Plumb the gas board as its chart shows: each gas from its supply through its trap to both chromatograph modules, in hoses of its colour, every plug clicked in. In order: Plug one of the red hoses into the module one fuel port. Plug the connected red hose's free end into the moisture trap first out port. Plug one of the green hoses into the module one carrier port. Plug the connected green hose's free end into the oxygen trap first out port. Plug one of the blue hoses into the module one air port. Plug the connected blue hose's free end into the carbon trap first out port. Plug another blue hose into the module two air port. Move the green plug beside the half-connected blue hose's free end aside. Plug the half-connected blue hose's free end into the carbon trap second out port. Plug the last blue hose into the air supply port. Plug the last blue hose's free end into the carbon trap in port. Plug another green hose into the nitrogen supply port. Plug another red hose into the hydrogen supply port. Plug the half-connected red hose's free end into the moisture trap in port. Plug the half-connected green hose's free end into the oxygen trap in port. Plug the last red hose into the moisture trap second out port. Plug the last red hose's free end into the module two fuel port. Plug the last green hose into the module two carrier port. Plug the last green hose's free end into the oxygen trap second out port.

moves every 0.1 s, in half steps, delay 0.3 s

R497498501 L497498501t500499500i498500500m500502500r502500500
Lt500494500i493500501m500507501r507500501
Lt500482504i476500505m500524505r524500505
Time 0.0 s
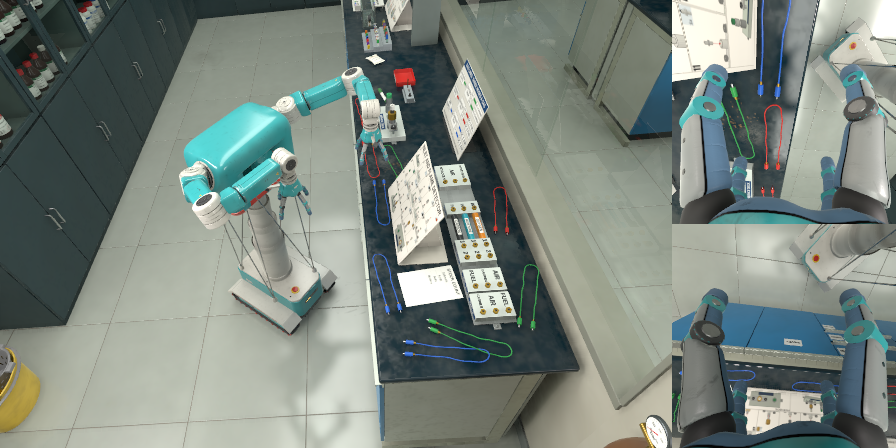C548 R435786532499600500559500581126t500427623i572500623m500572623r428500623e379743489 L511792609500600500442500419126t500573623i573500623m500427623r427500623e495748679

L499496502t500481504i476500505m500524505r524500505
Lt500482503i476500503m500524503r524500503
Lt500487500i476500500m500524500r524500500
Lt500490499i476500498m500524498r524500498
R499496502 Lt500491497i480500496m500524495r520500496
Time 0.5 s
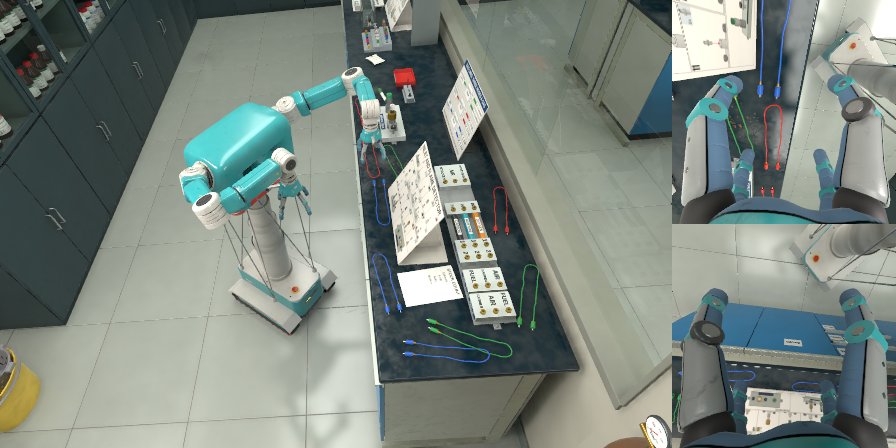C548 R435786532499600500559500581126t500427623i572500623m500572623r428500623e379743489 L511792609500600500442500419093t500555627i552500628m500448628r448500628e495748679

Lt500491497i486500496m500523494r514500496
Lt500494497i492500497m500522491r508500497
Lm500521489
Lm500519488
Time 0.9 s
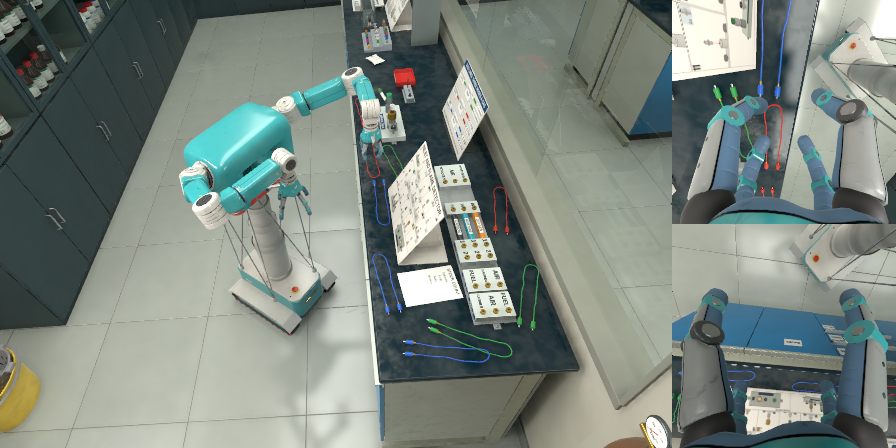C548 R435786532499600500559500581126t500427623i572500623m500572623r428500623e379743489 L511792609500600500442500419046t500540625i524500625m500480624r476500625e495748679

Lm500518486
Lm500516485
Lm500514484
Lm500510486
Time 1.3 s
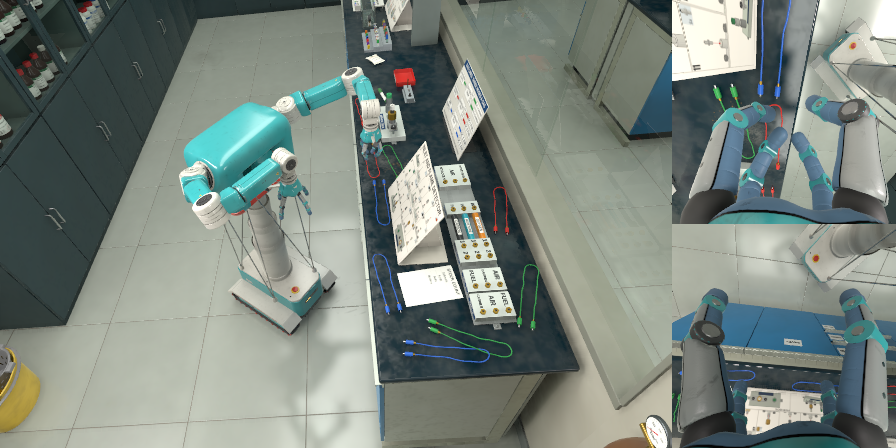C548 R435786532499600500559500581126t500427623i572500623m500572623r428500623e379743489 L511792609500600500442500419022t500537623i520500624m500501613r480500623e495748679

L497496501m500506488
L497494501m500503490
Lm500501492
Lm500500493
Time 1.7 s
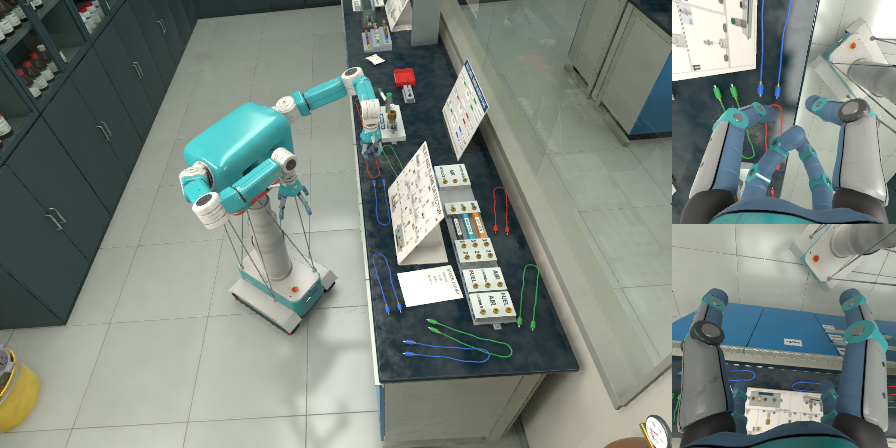C548 R435786532499600500559500581126t500427623i572500623m500572623r428500623e379743489 L511792609500600500442500419006t500536623i520500623m500517595r480500623e495748679

L497498501m500499493
L497496501m500499493
R497488501e505506498 L497486501e503502499
R497472501e508506497 L497472501e505496498
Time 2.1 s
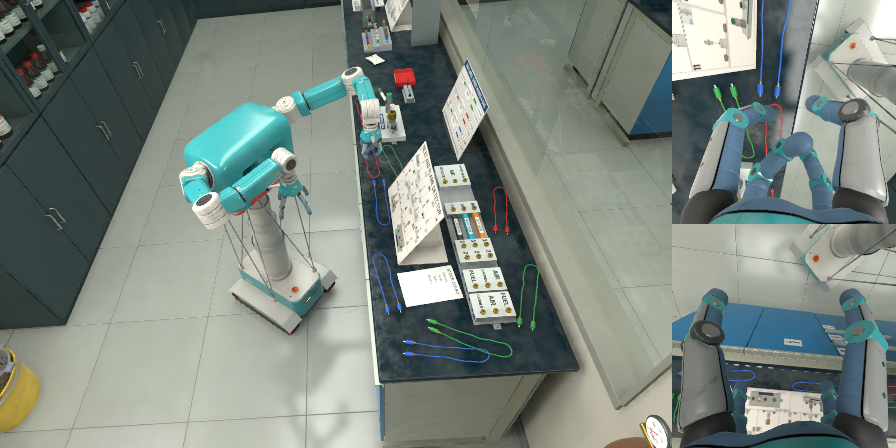C548 R435786532499600500559500581126t500427623i572500623m500572623r428500623e379743489 L511791609500600500442500419005t500536623i520500623m500518585r480500623e495748679

R497456501e510496498 L499458502e503486497
R499448502e511486500 L499448502e504480495
R499450502e508480501 L497450501e502474494
R497458501e506478500 L497458501e501472498
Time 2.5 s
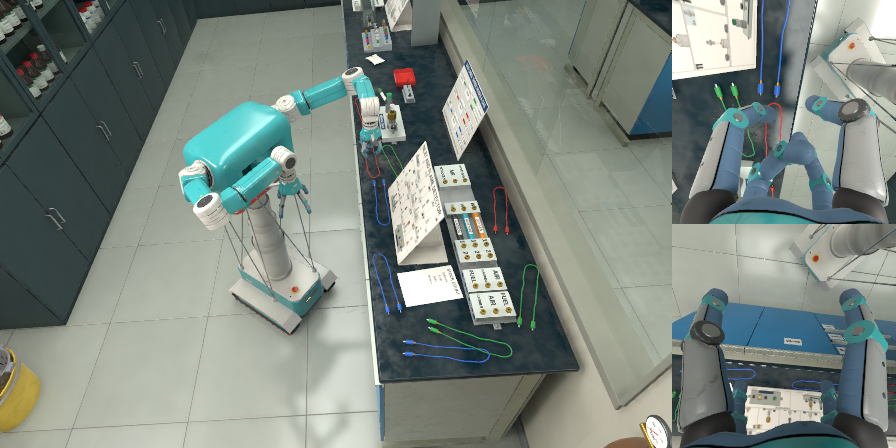C548 R435782532499600500559500581126t500427623i572500623m500572623r428500623e380743488 L510787609500600500442500419006t500536623i520500623m500517579r480500623e496747678

R497456501e506476500 L499456502e501472498
R499454502e506474502 L500454500e502470496
R499460502e506476502 L498460499e502472496
R497466501e504482500 L497464501e501476498
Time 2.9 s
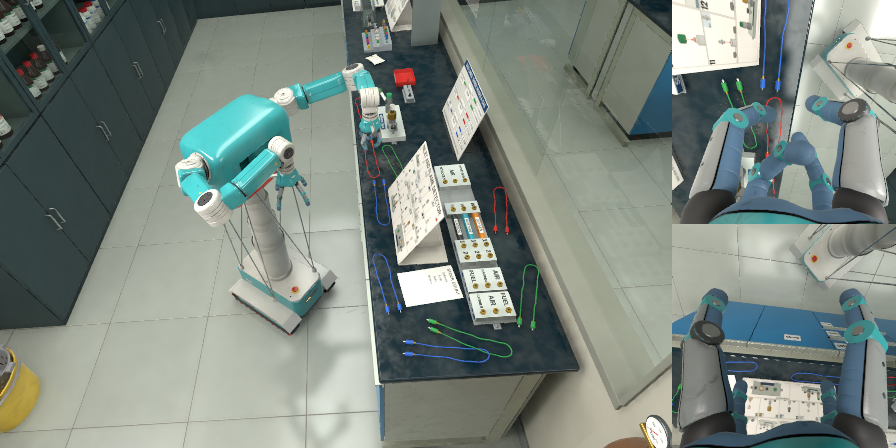C548 R435771532499600500559500581126t500427623i572500623m500572623r428500623e382738489 L510777609500600500442500419006t500536623i520500623m500517579r480500623e496741677

R498470499e504486500 L497470501e503480499
R499482502e506496500 L497484501
R499494502e503506499
L499498502
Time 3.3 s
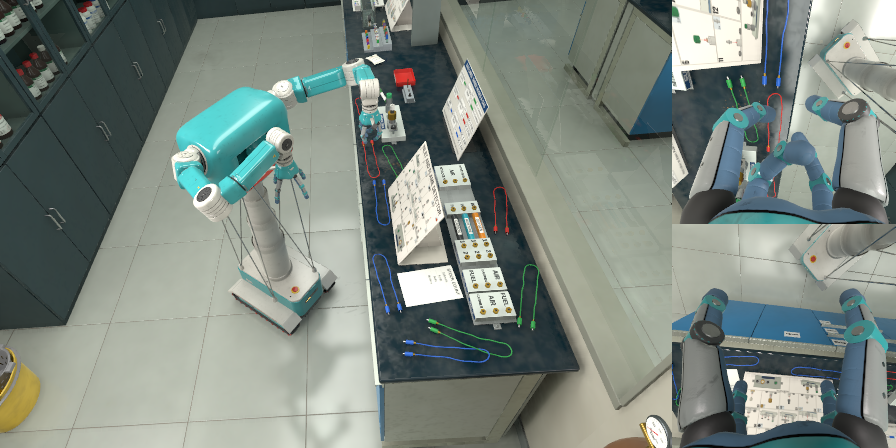C548 R435763532499600500559501581126t500427623i572500623m500572623r428500623e383734489 L510769609500600500442500419006t500536623i520500623m500517579r480500623e497735677

hold
hold
hold
B503500497
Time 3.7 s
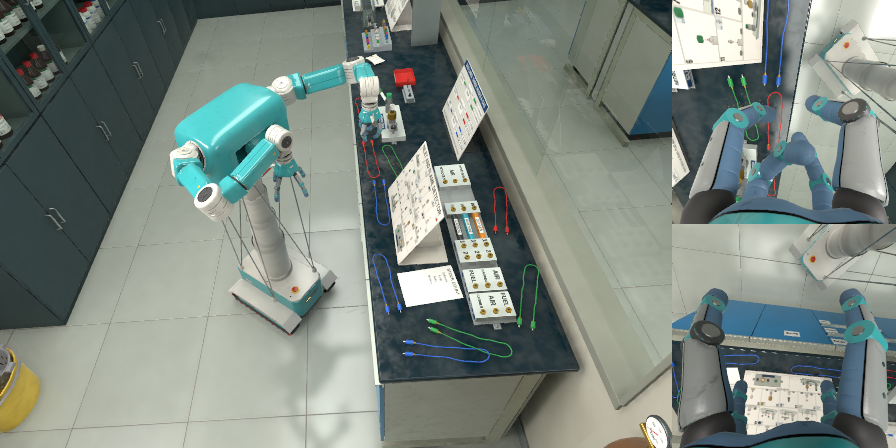C548 R435762532499600500559501581126t500427623i572500623m500572623r428500623e383734489 L510768609500600500442500419006t500536623i520500623m500517579r480500623e497734677

B509500489
B517500478
L502498496 B524499469
B531498461
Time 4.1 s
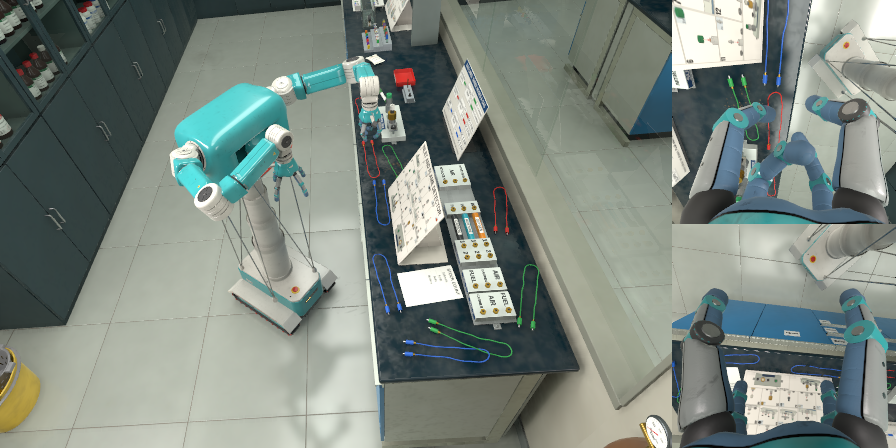C548 R435762530499600500560501580126t500427623i572500623m500572623r428500623e384734488 L512768607500600500441500419006t500536623i520500623m500517579r480500623e499734675

R499498497 L500498496 B538496455
B545495452
B551494450
B555492447
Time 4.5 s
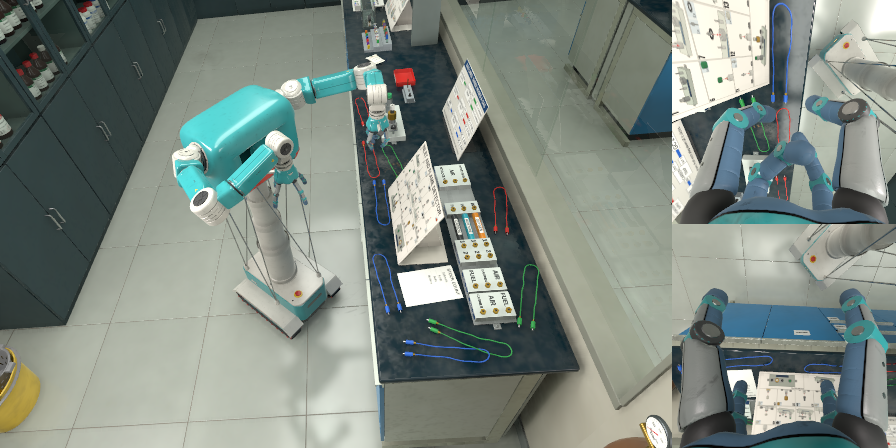C548 R435762518499600500568501574126t500427623i572500623m500572623r428500623e378734480 L519768586500600500433500426006t500536623i520500623m500517579r480500623e517734650

B559491446
B563489446
R498498499 B565487444
B567485442
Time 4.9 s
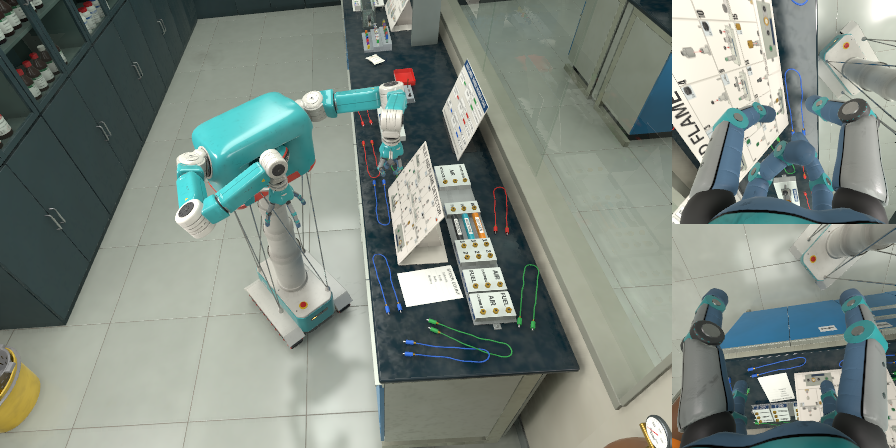C548 R433762493499600500581501558126t500427623i572500623m500572623r428500623e369734466 L529768542500600500419500441006t500536623i520500623m500517579r480500623e540734603

B567484442
B567482443
B566480445
B564478447
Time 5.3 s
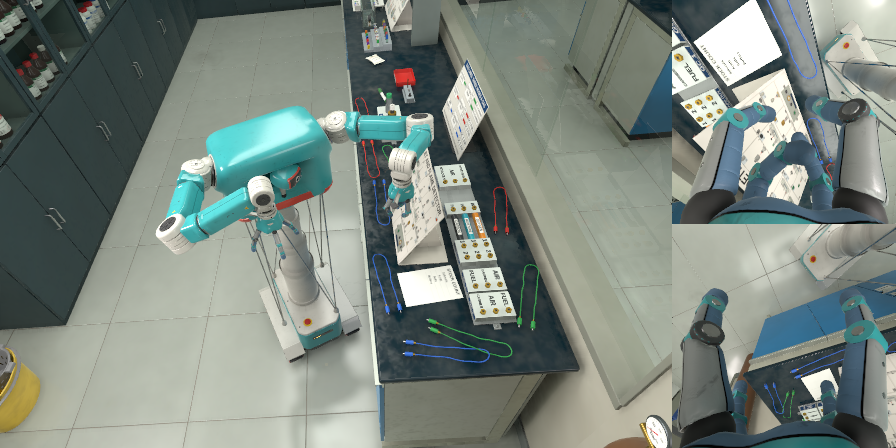C548 R425762463499600500593501537126t500427623i572500623m500572623r428500623e357734452 L531768488500600500408500462006t500536623i520500623m500517579r480500623e556734545

R498498499 L498498499 B560476450
B556474455
B551473462
B546471469
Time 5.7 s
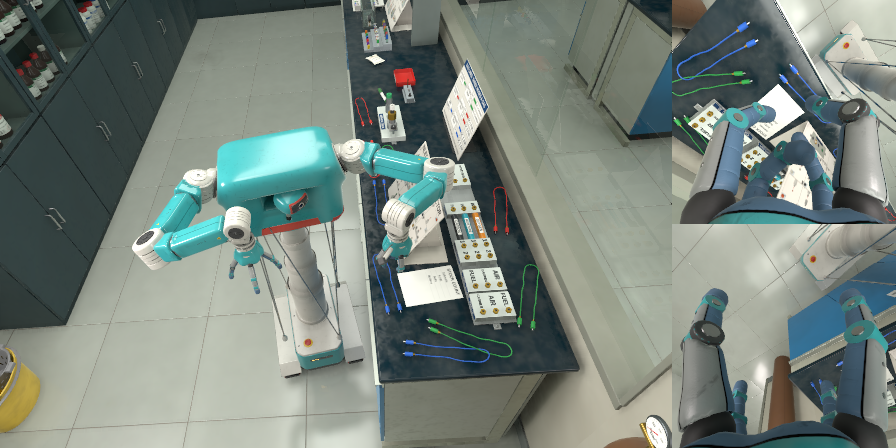C548 R412762435499600501599501515126t500427623i572500623m500572623r428500623e343734440 L520768435500600500401500485006t500536623i520500623m500517579r480500623e558734485

B539470476
B533468482
B526467491
B520466500
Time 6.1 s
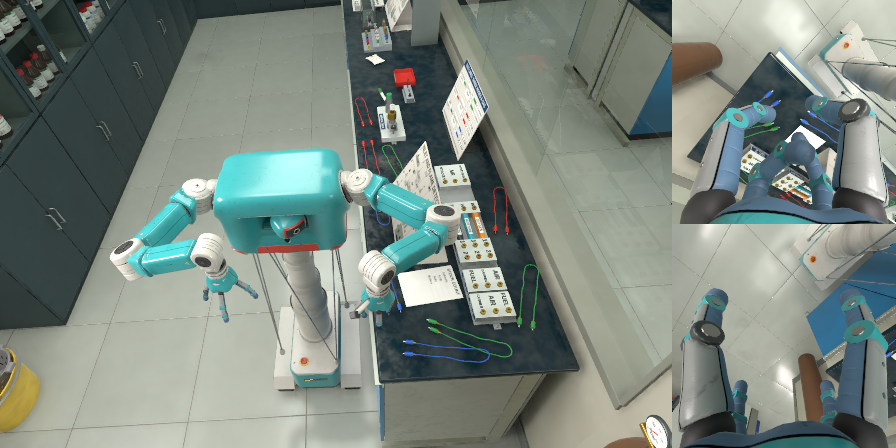C548 R397762415499600501600501497126t500427623i572500623m500572623r428500623e332734434 L504768396500600500400500503006t500536623i520500623m500517579r480500623e551734441

L503496508 B513465509
R502496505 B506464516
hold
hold
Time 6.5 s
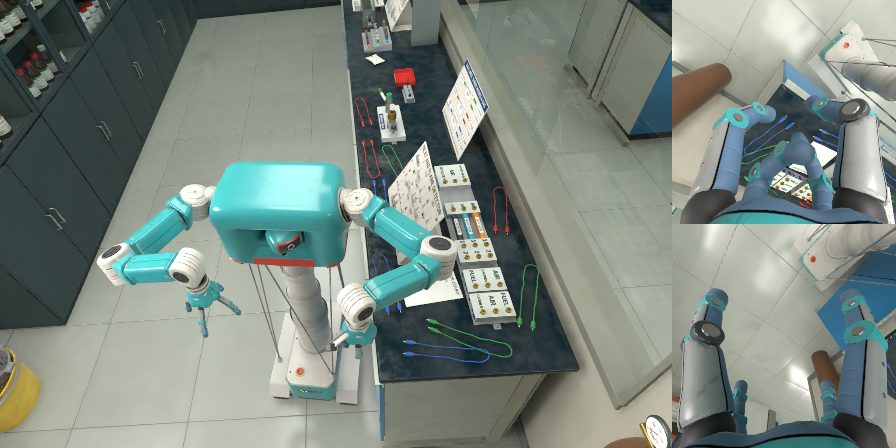C548 R389762407500600501599501488126t500427623i572500623m500572623r428500623e327734432 L494768379500600500401500511006t500536623i520500623m500517579r480500623e547734424

hold
hold
hold
hold
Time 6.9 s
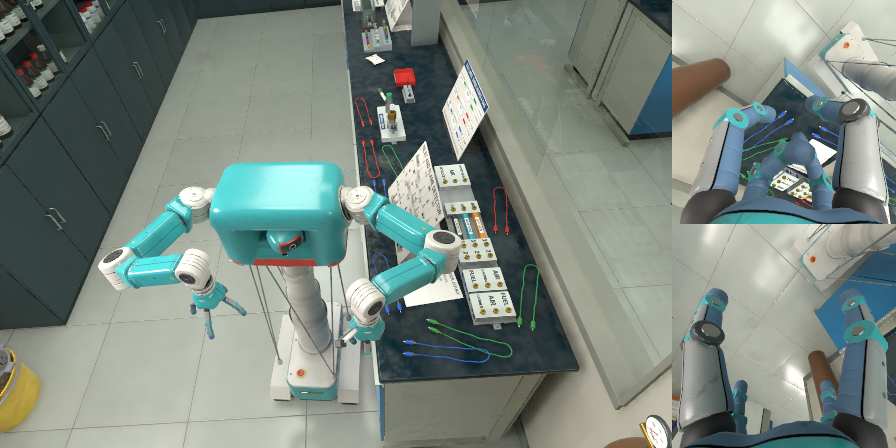C548 R394762407499600501600501493126t500427623i572500623m500572623r428500623e330734428 L499768383500600500400500507006t500536623i520500623m500517579r480500623e549734430

hold
hold
L498498499
B499500500
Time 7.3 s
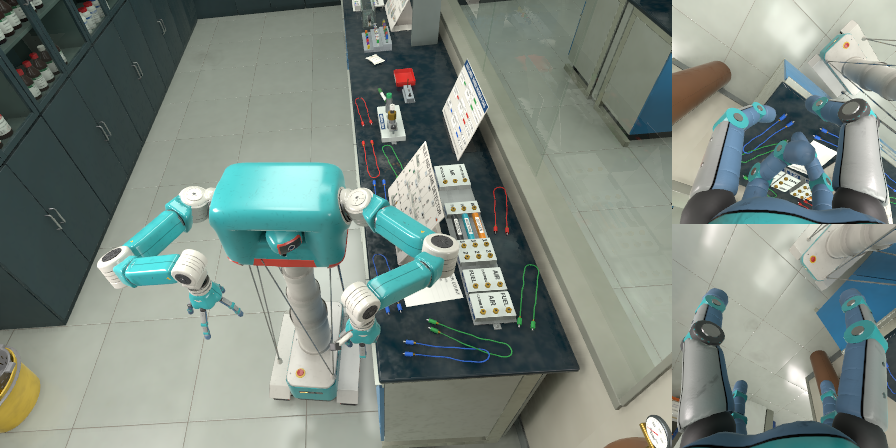C548 R392762407499600501600501491126t500427623i572500623m500572623r428500623e329734429 L497768382500600500400500508006t500536623i520500623m500517579r480500623e548734428

B494500501
B488499509
B478499512
B466501500
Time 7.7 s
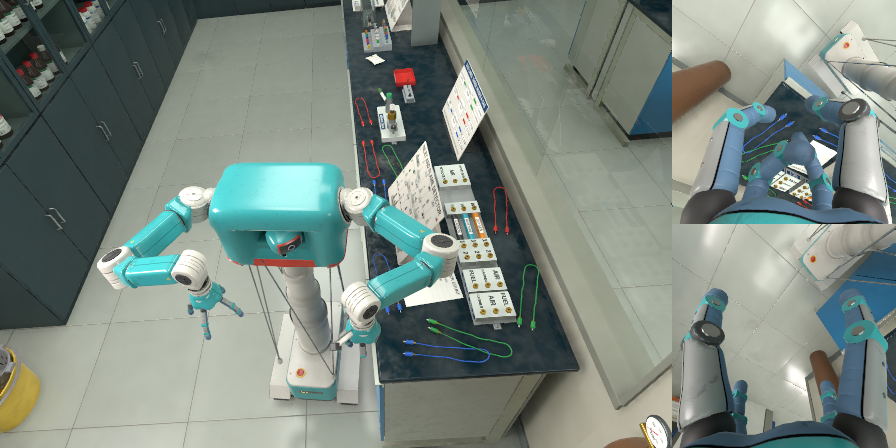C548 R390762409499600501599501488126t500427623i572500623m500572623r428500623e328734433 L495768381500600500401500511006t500536623i520500623m500517579r480500623e548734429

B456502501
B449502505
L502496505 B442502511
B437501515
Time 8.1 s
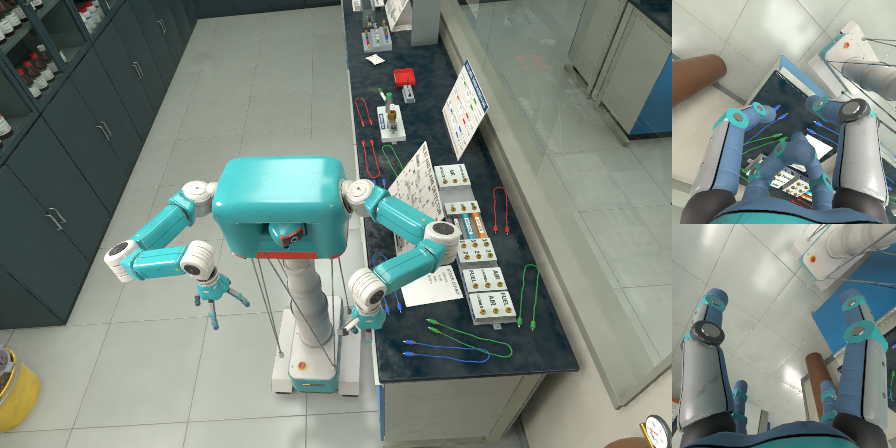C548 R395762419499600501600501494126t500427623i572500623m500572623r428500623e332734443 L501768397500600500400500505006t500536623i520500623m500517579r480500623e551734449

B436501518
B435502518
B438502519
B441502521
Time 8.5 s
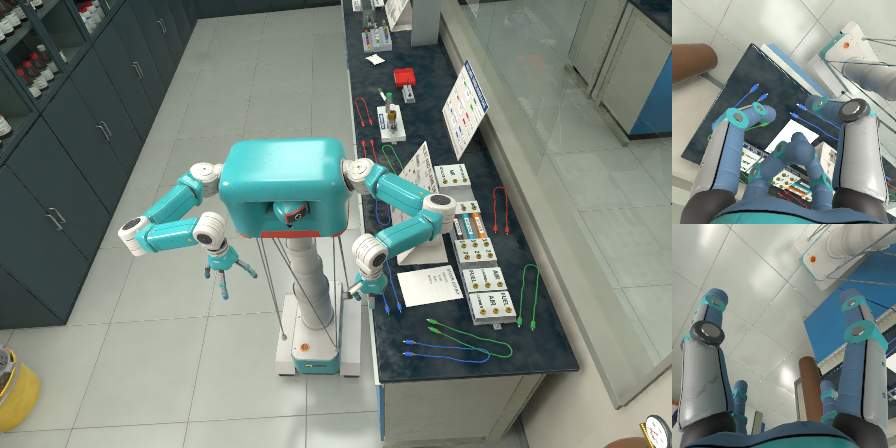C548 R399762445499600501600501496126t500427623i572500623m500572623r428500623e335734467 L505768425500600500400500503006t500536623i520500623m500517579r480500623e554734479

R502498501 L502498501 B447502520
B455502520
B466502519
B476503518
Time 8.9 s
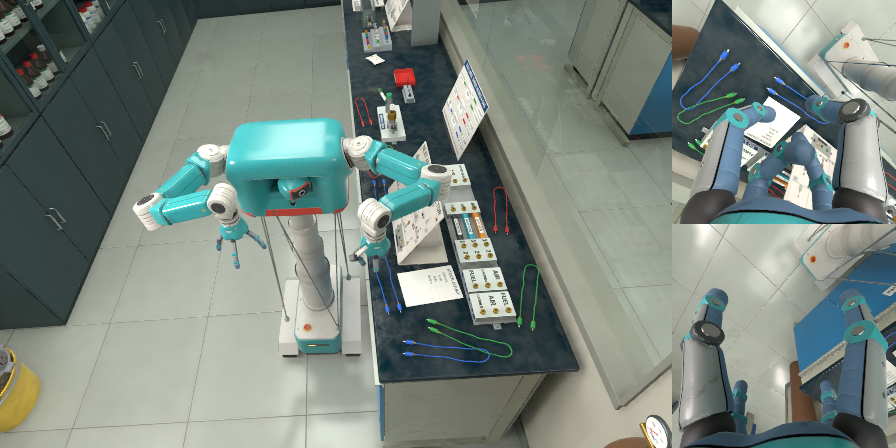C548 R402762471499600501600501499126t500427623i572500623m500572623r428500623e337734490 L509768454500600500400500500006t500536623i520500623m500517579r480500623e556734508

B486503517
R498498499
hold
hold
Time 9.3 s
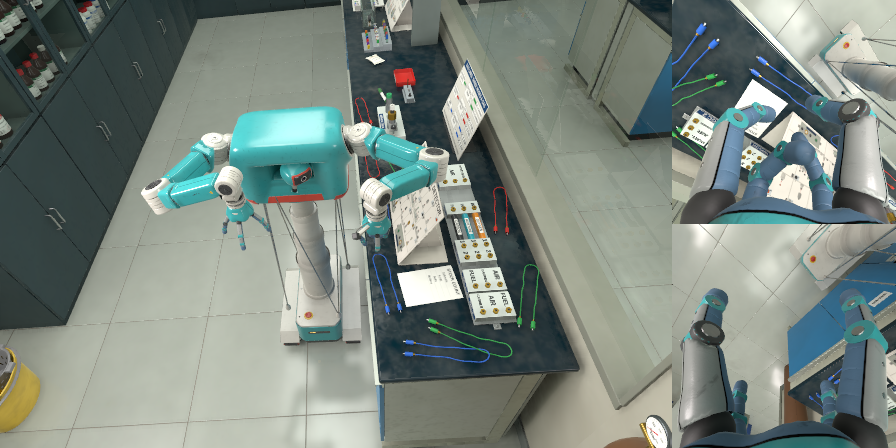C548 R403762484499600501600501501126t500427623i572500623m500572623r428500623e339734499 L510768469500600500400500498006t500536623i520500623m500517579r480500623e557734521

hold
hold
hold
hold
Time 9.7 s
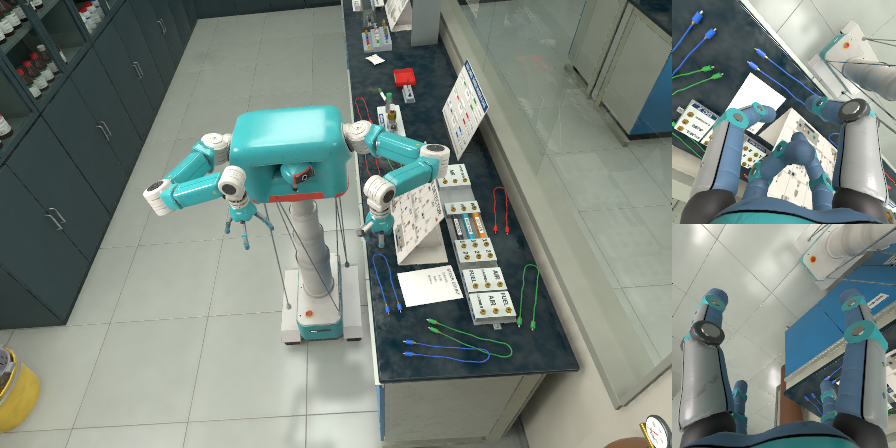C548 R405762483499600501600501503126t500427623i572500623m500572623r428500623e340734498 L513768471500600500400500496006t500536623i520500623m500517579r480500623e558734524

hold
hold
hold
Lt500483501 B500500500
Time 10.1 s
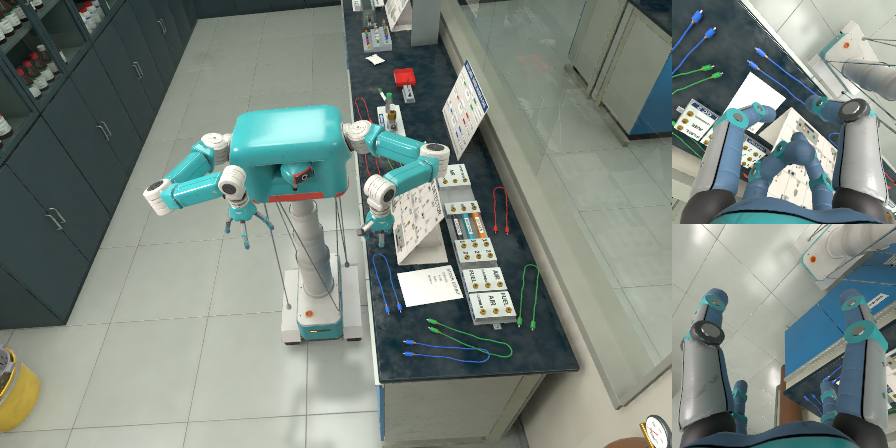C548 R405762483499600501600501503126t500427623i572500623m500572623r428500623e340734498 L513768471500600500400500496006t500536623i520500623m500517579r480500623e558734524

Lt500481502
Lt500472493
Lt500466479
Lt500468474
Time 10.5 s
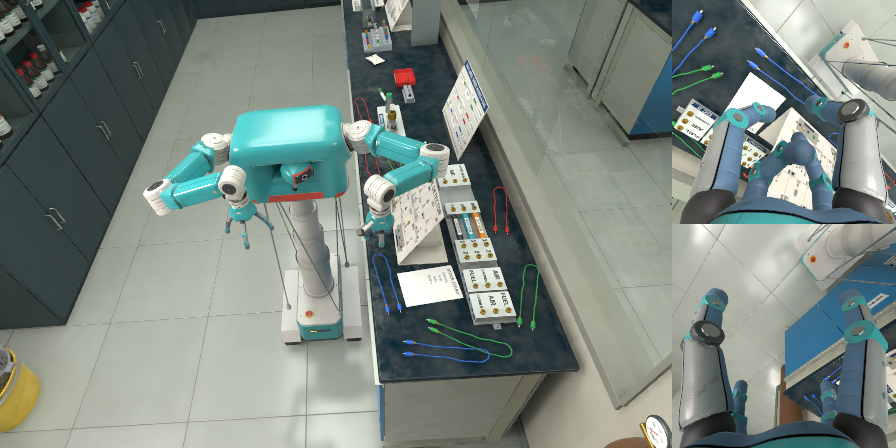C548 R405762483499600501600501503126t500427623i572500623m500572623r428500623e340734498 L513768471500600500400500496000t500528624i520500623m500517579r480500623e558734524

Lt500475476
Lt500482479
hold
hold
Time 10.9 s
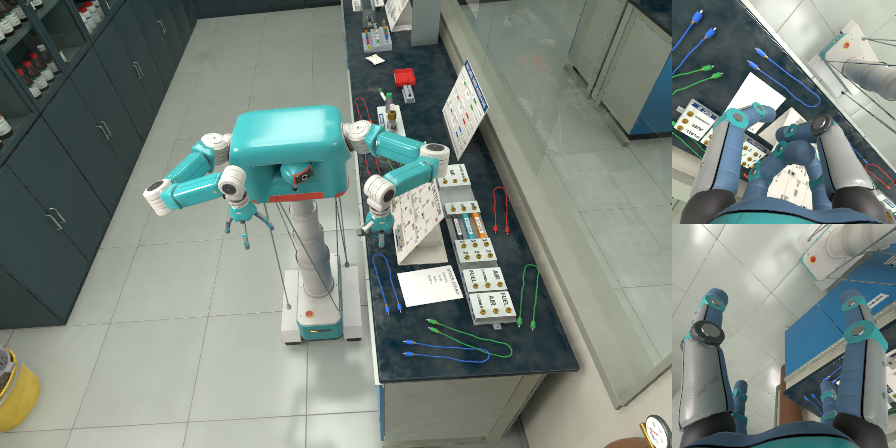C548 R405762484499600501600501503126t500427623i572500623m500572623r428500623e340734498 L513768472500600500400500496000t500493607i520500623m500517579r480500623e558734524

L501494503496496505500t500486481
L506492502494490510500t500488481
L522500505489482515500t500489482
L543508507487478521500
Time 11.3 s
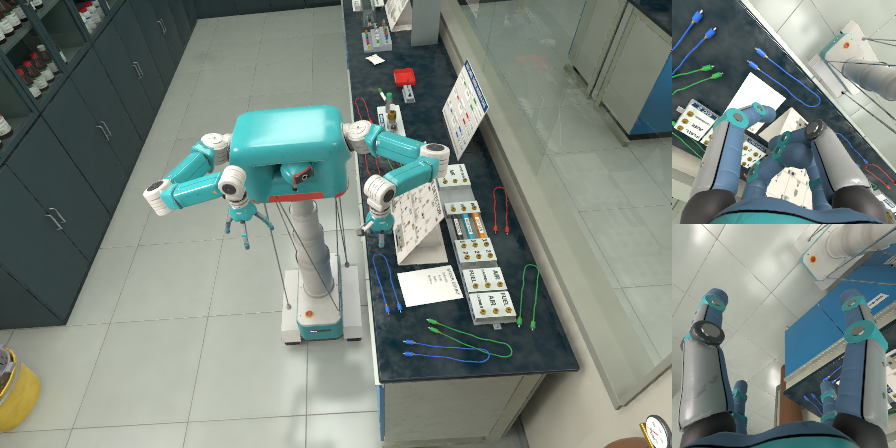C548 R405762483499600501600501503126t500427623i572500623m500572623r428500623e340734498 L513768471499600500400499495000t500488604i520500623m500515579r480500623e559734525

L570516510487474525500
L593524511487470527500
L607528513487470527500
L612530512490474524500
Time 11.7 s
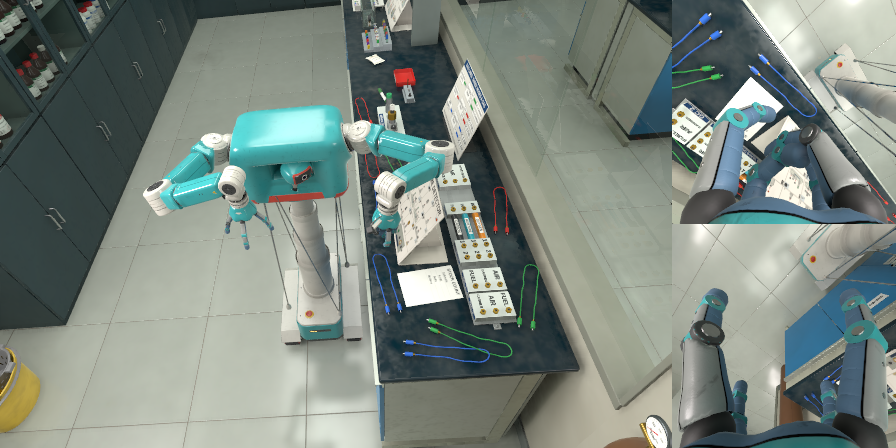C548 R405762483499600501600501503126t500427623i572500623m500572623r428500623e340734498 L519769472487599491403486482000t500486599i520500623m500515579r480500623e568736536

L616532512491474522500
L616532512491474520500
L615534516493474521500
L611536521494474519500
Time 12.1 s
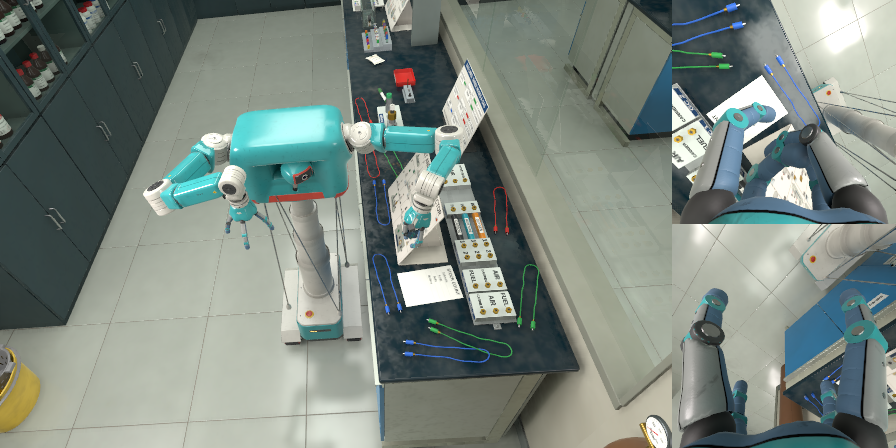C548 R405762484499600501600501503126t500427623i572500623m500572623r428500623e340734498 L543776474472593478413466464000t500486600i520500623m500515579r480500623e577736557

L608536528494474519500
L603538533496472520500
L600544540497468518500
L595548547497468516500
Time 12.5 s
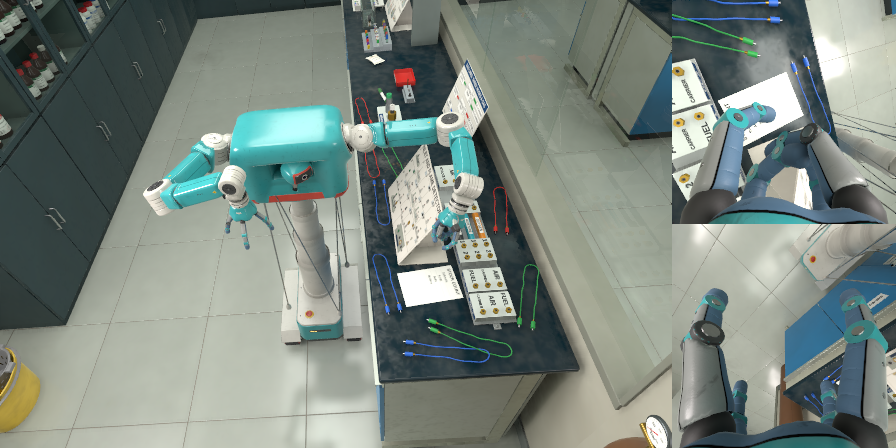C548 R405762484499600501600501503126t500427623i572500623m500572623r428500623e340734498 L568784477464587467428451450000t500486601i520500623m500515578r480500623e579734568

L587548556499468513500
L578548563498466510500
L571546569499468508500
L566544575500470506500
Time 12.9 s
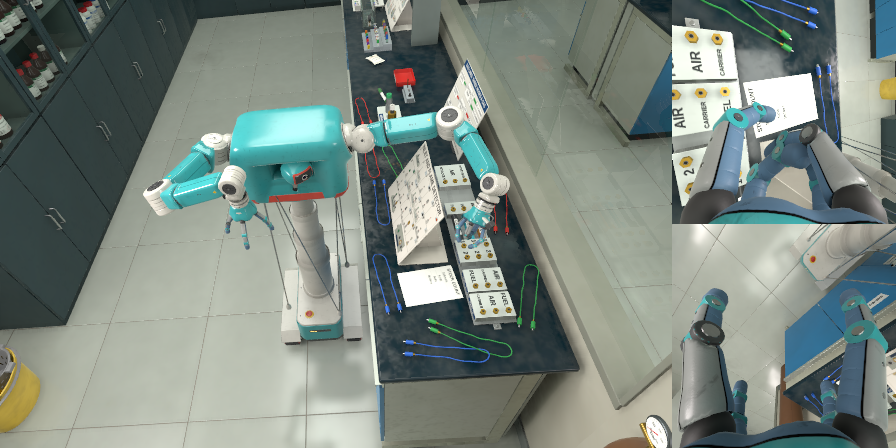C548 R405762484499600501600501503126t500427623i572500623m500572623r428500623e340734498 L589794486462581456449441437000t500486599i520500623m500515578r480500623e579733574

L562540578498470504500
L560536584499472502500
L557530587498476499500
L554528588499478497500
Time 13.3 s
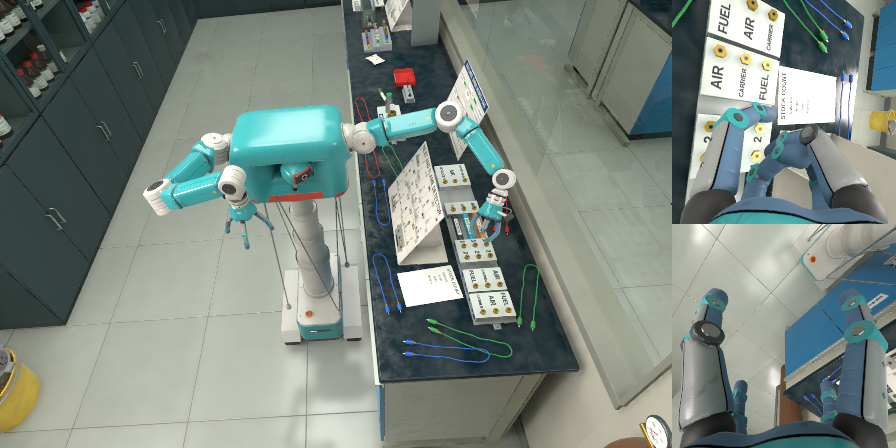C548 R405762484499600501600501503126t500427623i572500623m500572623r428500623e340734498 L605804502469579447468439428000t500486600i520500623m500515578r480500623e578729579

L552524589499478497500
L549522590497480497500
L548522592497482497500
L547528594497484497500
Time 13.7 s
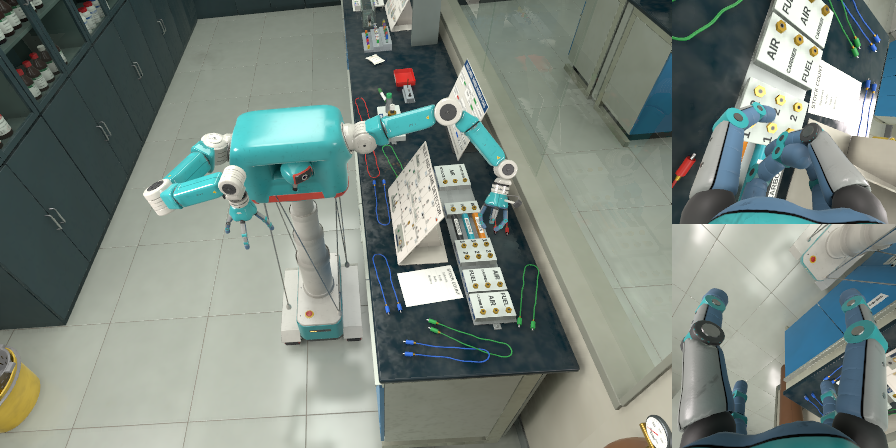C548 R405762484499600501600501503126t500427623i572500623m500572623r428500623e340734498 L618811521480578441481438424000t500486600i520500623m500515578r480500623e577727581

L546538587497484497500
L542546576497486497500
L530552554498492499500
L519556532e509566499
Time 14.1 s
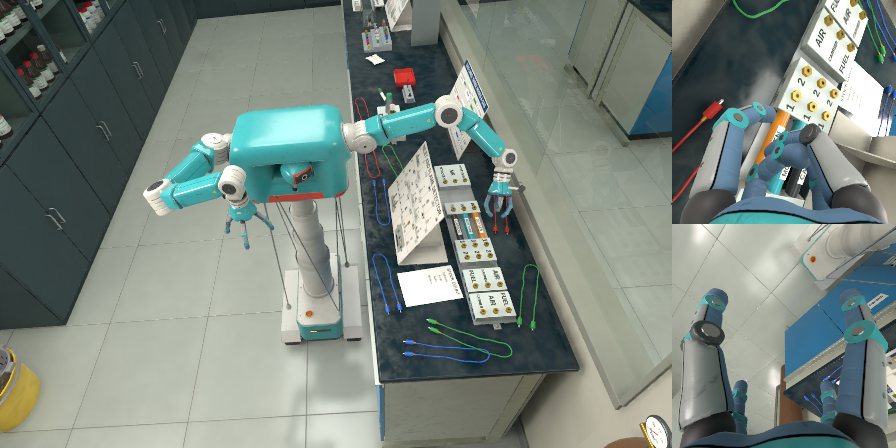C548 R405762484499600501600501503126t500427623i572500623m500572623r428500623e340734498 L629817541490577438490437423000t500486599i520500623m500515578r480500623e579732584

L509552510e505556493
L502540496e503542497
L500522500e500522500
Le499506502
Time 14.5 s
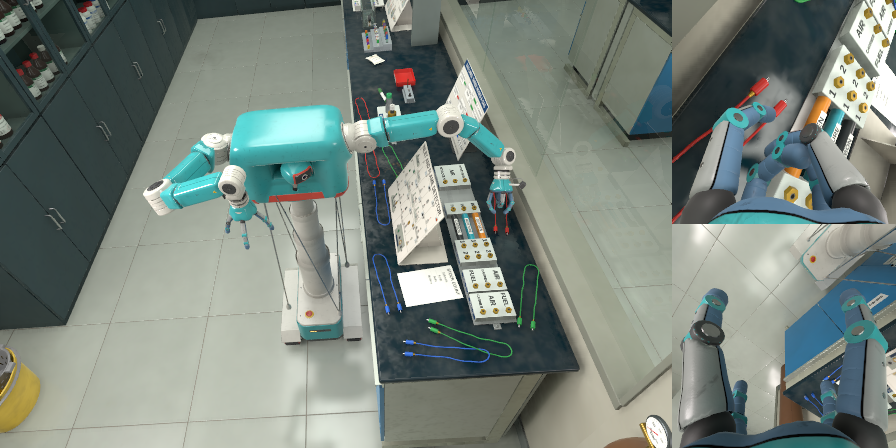C548 R405762484499600501600501503126t500427623i572500623m500572623r428500623e340734498 L635829551494577436493436424000t500486600i520500623m500515578r480500623e581745585

hold
hold
L496502494
L490506487498502499500
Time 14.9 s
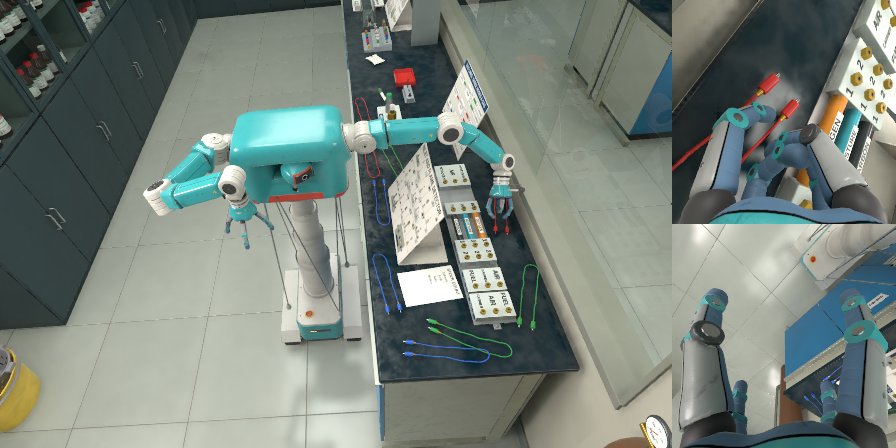C548 R405762484499600501600501503126t500427623i572500623m500572623r428500623e340734498 L635833550494577436493436424000t500486599i520500623m500515578r480500623e581748585

L490510487
L491514490500502500500
L494518493500504500500
L496520494
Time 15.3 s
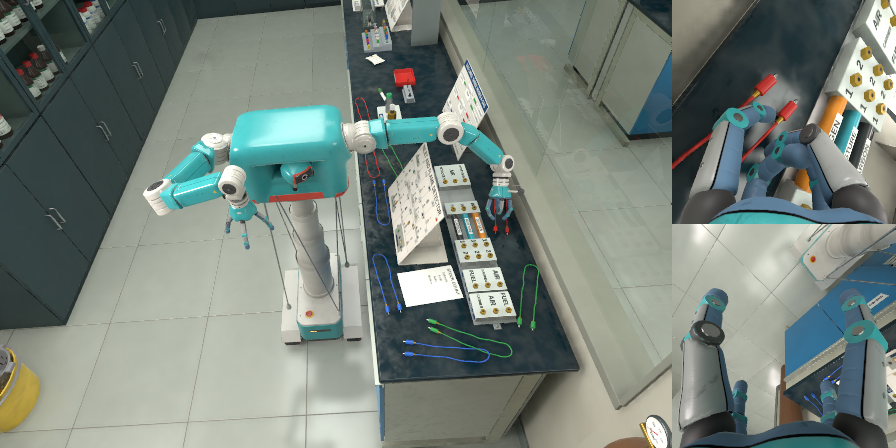C548 R405762484499600501600501503126t500427623i572500623m500572623r428500623e340734498 L634835548494576436493435424000t500485600i520500623m500515578r480500623e581749585

L497522497
L499522497
L500520500
L499514502
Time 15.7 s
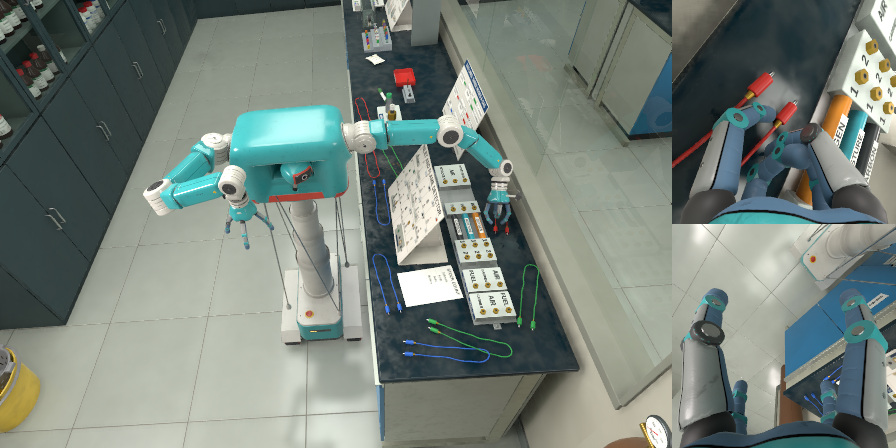C548 R405762484499600501600501503126t500427623i572500623m500572623r428500623e340734498 L633839547492576436491435424000t500486600i520500623m500515578r480500623e581753584

L499506502
hold
Li501500500
Lr501500499
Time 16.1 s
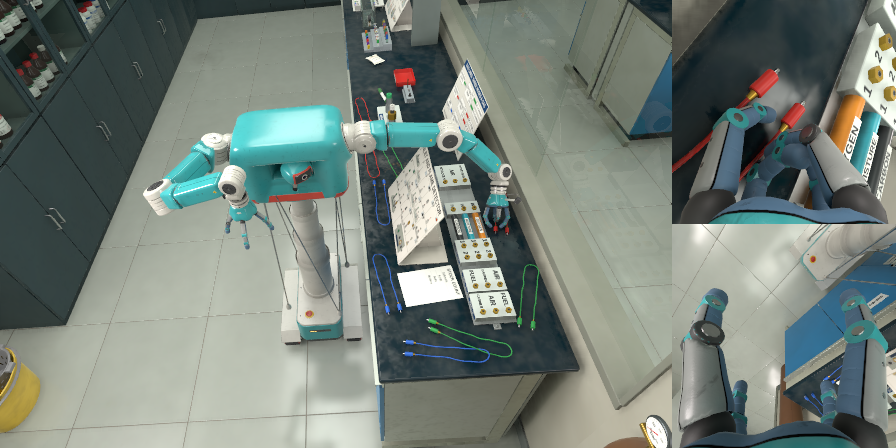C548 R405762484499600501600501503126t500427623i572500623m500572623r428500623e340734498 L633842546493576435491435424000t500485599i520500623m500515578r480500623e581756584

Li502500501
L498502504
L498498504i502500502
Li502500502r499500500
L499498502i502500502r499500501
hold
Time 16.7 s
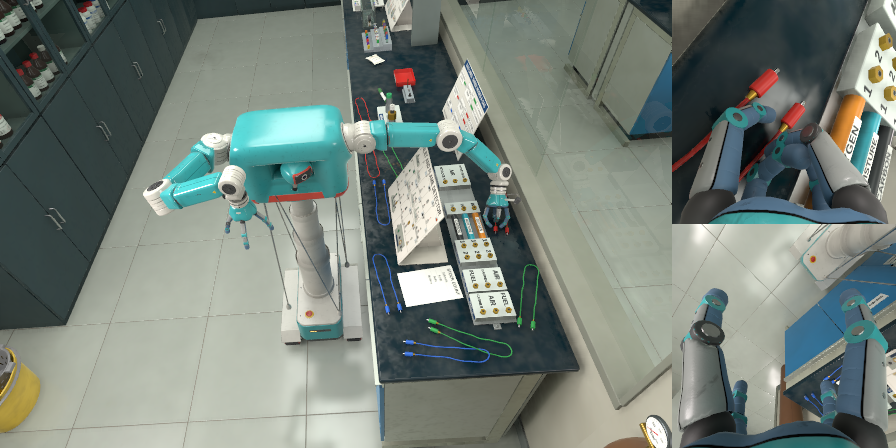C548 R405762484499600501600501503126t500427623i572500623m500572623r428500623e340734498 L633842546493576436491435424000t500486599i520500623m500515578r481500622e581756584

hold
Li503500500r509500500
Li490500500r510500500
Lr510500500
Lr508500499
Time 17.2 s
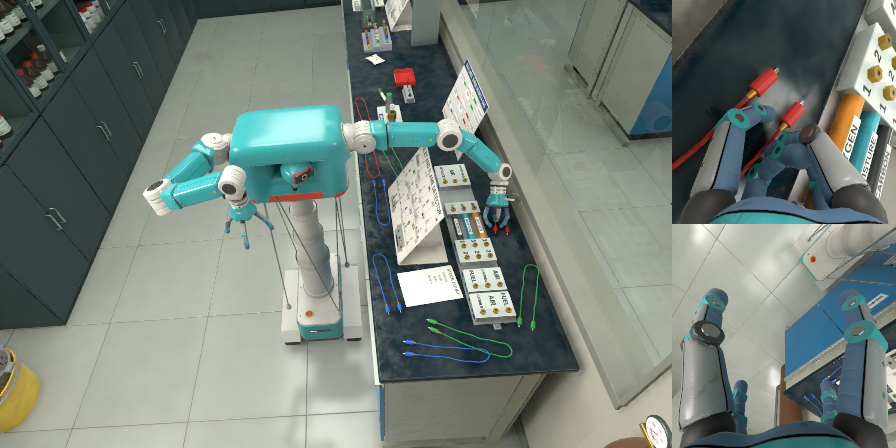C548 R405762484499600501600501503126t500427623i572500623m500572623r428500623e340734498 L633842547493576436491435424000t500485599i520500624m500515578r480500623e581755584

hold
Li497500500
Lr502500500
hold
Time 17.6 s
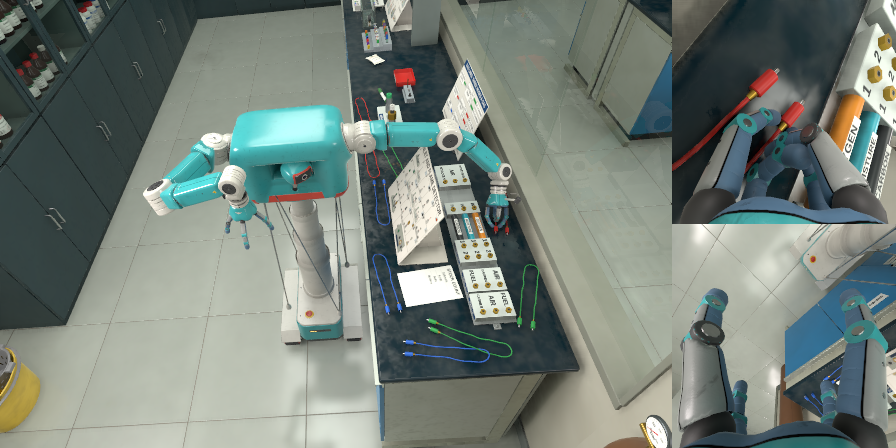C548 R405762484499600501600501503126t500427623i572500623m500572623r428500623e340734498 L633842547493576436491435424000t500486600i512500624m500515577r491500623e581755584

Lr502500500
Lr503500499
Lr504500499
hold
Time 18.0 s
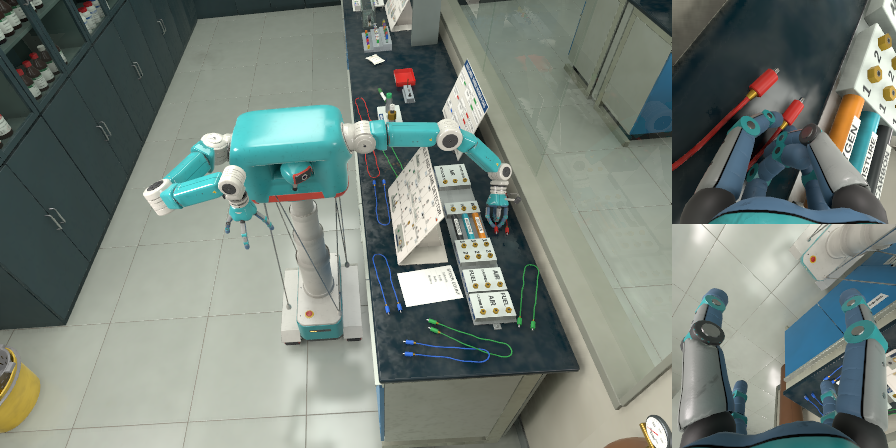C548 R405762484499600501600501503126t500427623i572500623m500572623r428500623e340734498 L633842547493576436491435424000t500485599i511500625m500515578r492500624e581755584

Li499500497r497500499
Li506500498r490500500
Li510500499r490500500
Li510500499r491500500
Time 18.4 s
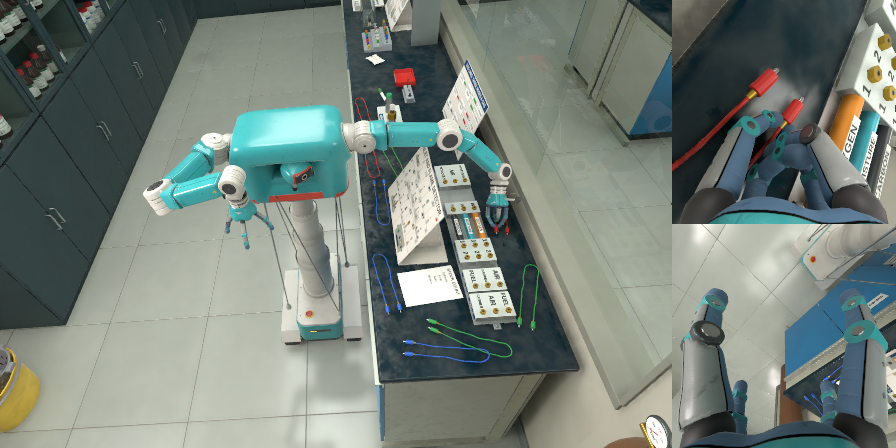C548 R405762484499600501600501503126t500427623i572500623m500572623r428500623e340734498 L633842547493576436491435424000t500485599i511500625m500515578r493500623e581755584

Li509500500r496500501
Li503500501r501500501
Li496500501r504500500
Li493500500r507500500
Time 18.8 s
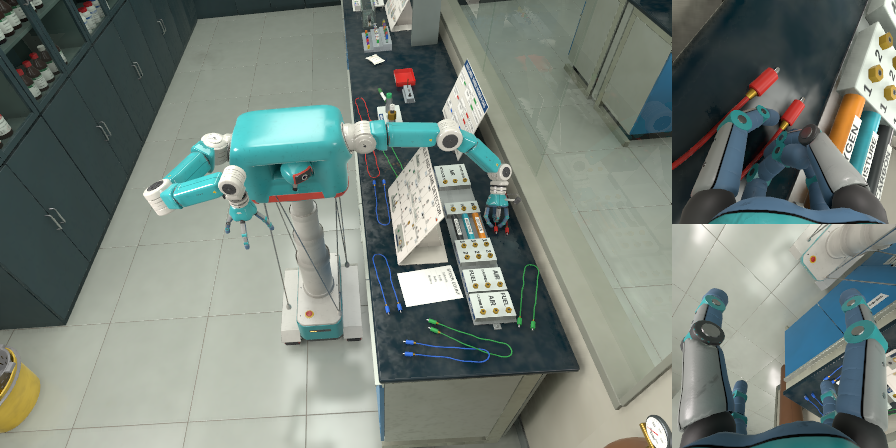C548 R405762484499600501600501503126t500427623i572500623m500572623r428500623e340734498 L633842547493576436491435424000t500485598i519500622m500515578r484500623e581756584

Li489500499r507500499
Li489500499r502500500
Li493500500r499500500
Li499500500r497500500
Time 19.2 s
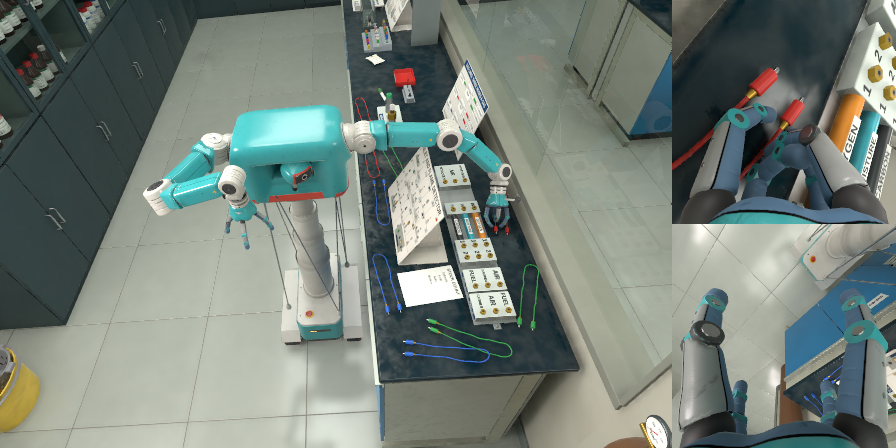C548 R405762484499600501600501503126t500427623i572500623m500572623r428500623e340734498 L633842547493576436491435424000t500485599i517500623m500515578r488500624e581756584

Li503500500r496500500
Li507500500r498500500
Li504500500
L500498500
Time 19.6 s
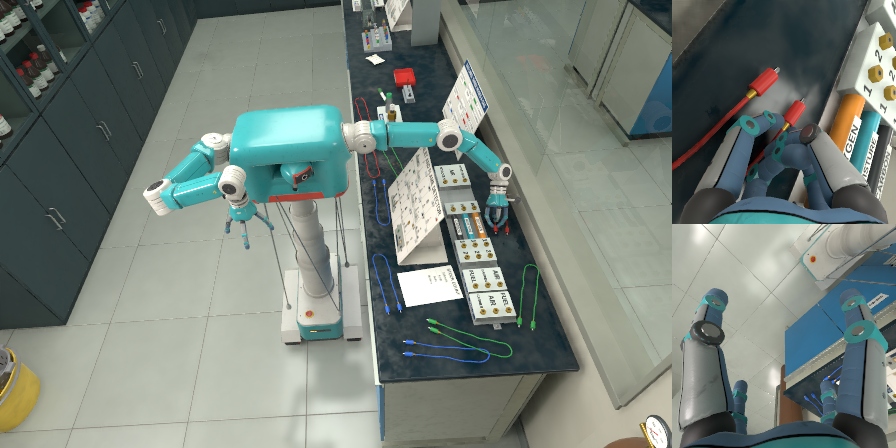C548 R405762484499600501600501503126t500427623i572500623m500572623r428500623e340734498 L633842547493576436491435424000t500485600i509500623m500515577r489500623e581756584

hold
hold
L500496500i493500500r507500500
Lr510500499
